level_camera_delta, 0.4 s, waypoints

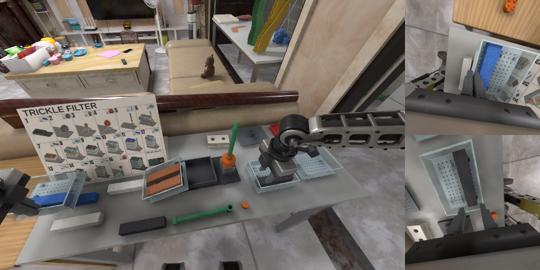R 214 461 245, 0 100 0, 19 0 -98, 34. L -455 433 124, 0 100 0, -17 0 98, 3. Base. Camera 1314, 0 74 68, 100 0 0

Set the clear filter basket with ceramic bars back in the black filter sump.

R421468465499500500476 L500501500500500498497 B500500500
